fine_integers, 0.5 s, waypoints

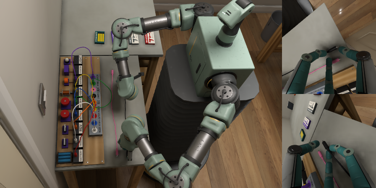R 377 -157 30, -2 -79 -62, 2 62 -79, 22, tips 0 -37 147, 9 5 147, -8 5 146. L 389 264 40, 0 4 -100, 4 100 4, 30, tips 0 38 146, 13 -8 147, -13 -8 147. Base. Camera 534 718 1297, -16 -51 -85, -99 10 12
37677,-15694,3050,-449,-28151,13686,2176,0,-3729,14660,890,484,14656,-800,460,14646,38887,26424,4017,-639,-31392,-679,2973,0,3776,14645,1289,-823,14679,-1346,-777,14669,0,0,0

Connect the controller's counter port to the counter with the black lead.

37680,-15690,3049,-455,-28163,13671,1209,0,-3043,14916,490,284,14556,-500,260,14546,38898,26431,4010,-640,-31392,-686,2898,0,3725,14667,1277,-829,14677,-1327,-790,14671,8,9,2
